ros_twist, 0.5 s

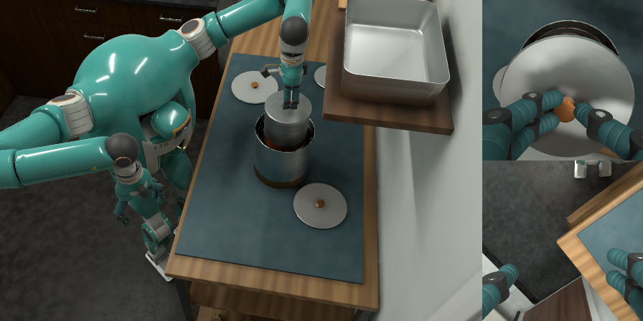R 353 -258 1111, 0 0 -100, 0 100 0, 82, tips 0 -50 146, 12 49 147, -12 49 147. L 408 242 1167, 5 -2 -100, -74 67 -5, 11, tips 0 19 144, 12 -8 146, -12 -10 146. Base. Camera 928 -499 2051, -42 44 -79, 72 69 0

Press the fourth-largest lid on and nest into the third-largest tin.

right_twist: {linear: {x: 0.000, y: 0.000, z: 0.000}, angular: {x: 0.00, y: 0.00, z: 0.00}}
right_gripper: {position: 0.083}
right_thumb: {thumb_x: 0.000, thumb_y: 0.000, thumb_z: 0.000}
right_index: {index_x: 0.000, index_y: 0.000, index_z: 0.000}
right_middle: {middle_x: 0.000, middle_y: 0.000, middle_z: 0.000}
left_twist: {linear: {x: -0.002, y: 0.000, z: -0.166}, angular: {x: 0.00, y: 0.00, z: 0.00}}
left_gripper: {position: 0.000}
left_thumb: {thumb_x: 0.000, thumb_y: 0.000, thumb_z: 0.000}
left_index: {index_x: 0.000, index_y: 0.000, index_z: 0.000}
left_middle: {middle_x: 0.000, middle_y: 0.000, middle_z: 0.000}
cmd_vel: {linear: {x: 0.000, y: 0.000}, angular: {z: 0.000}}
